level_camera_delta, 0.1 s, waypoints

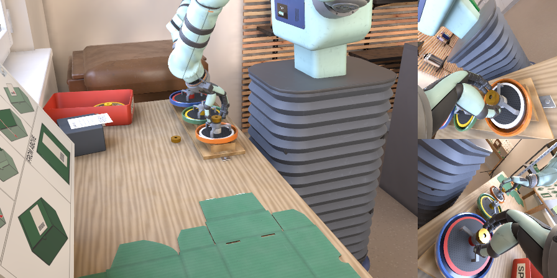R -73 439 1387, 0 100 1, 22 1 -98, 38, tips 12 14 105, 20 65 105, 5 64 106. L 12 439 1088, 0 100 0, -67 0 -74, 38, tips 13 -15 104, 20 -65 105, 6 -65 105. Base. Camera 529, -1 42 91, 100 2 0

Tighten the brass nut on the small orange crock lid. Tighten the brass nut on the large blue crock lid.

R501499499499426498499t500499500i500499500m500500500 L500499500500428501499t499500500i501501500m500499500 B500500500
